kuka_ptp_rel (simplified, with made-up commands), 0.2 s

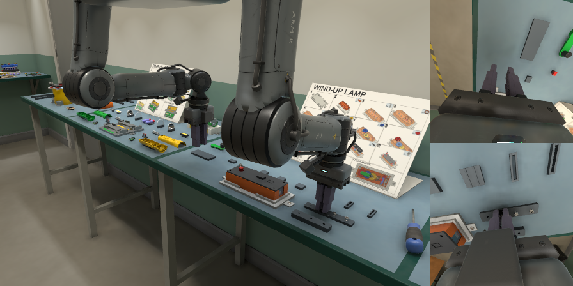R joints -13 3 -3 95 -14 -81 18, 341 -223 821, 0 0 -100, -1 -100 0, 8. L joints -19 -3 5 111 -33 -92 -62, 313 223 892, 0 0 -100, 100 1 0, 23. Torso joints 608. Base. Camera -362 -514 1245, 67 66 -34, 70 -71 0

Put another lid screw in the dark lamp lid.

R: PTP_REL {A1 -0.38, A2 -0.36, A3 0.27, A4 1.68, A5 -0.17, A6 -1.36, A7 -0.12}
R: GRIP(0.0)
